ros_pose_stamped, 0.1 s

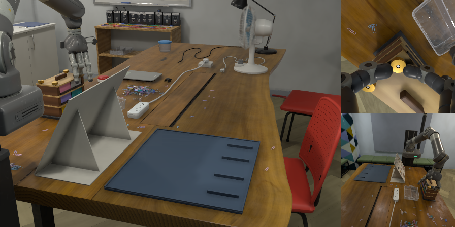R 739 158 155, 0 0 -100, -69 -72 0, 15, tips 0 -21 157, 30 95 176, 0 18 160, -30 95 176. Base. Camera -765 -787 609, 89 30 -35, 32 -95 0
pose: {position: {x: 0.7386, y: 0.1577, z: 0.1551}, orientation: {x: -0.928, y: 0.373, z: 0.002, w: 0.001}}
gripper: {position: 0.0153}
thumb: {thumb_x: 0.0000, thumb_y: -0.0207, thumb_z: 0.1568}
index: {index_x: 0.0303, index_y: 0.0954, index_z: 0.1764}
middle: {middle_x: 0.0000, middle_y: 0.0179, middle_z: 0.1596}
ring: {ring_x: -0.0303, ring_y: 0.0949, ring_z: 0.1761}
base: {forward: 0.0000, left: 0.0000, turn_left: 0.000}

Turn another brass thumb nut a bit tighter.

pose: {position: {x: 0.7431, y: 0.1546, z: 0.1558}, orientation: {x: -0.927, y: 0.374, z: 0.001, w: 0.000}}
gripper: {position: 0.0177}
thumb: {thumb_x: 0.0000, thumb_y: -0.0237, thumb_z: 0.1568}
index: {index_x: 0.0303, index_y: 0.0950, index_z: 0.1766}
middle: {middle_x: 0.0000, middle_y: 0.0190, middle_z: 0.1596}
ring: {ring_x: -0.0303, ring_y: 0.0950, ring_z: 0.1756}
base: {forward: -0.0001, left: 0.0000, turn_left: 0.001}
